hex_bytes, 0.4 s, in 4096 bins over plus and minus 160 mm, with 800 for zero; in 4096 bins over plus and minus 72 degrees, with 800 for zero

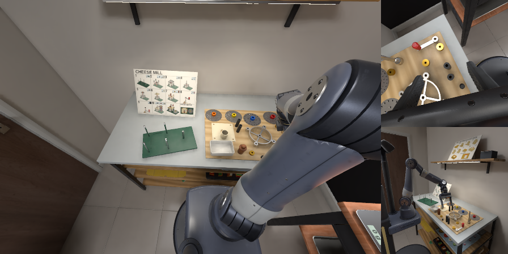R 457 491 324, 48 87 -12, -23 0 -97, 81. Base. Camera 680, 0 78 62, 100 0 0

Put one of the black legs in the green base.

6DC802993879803729AC0800800800
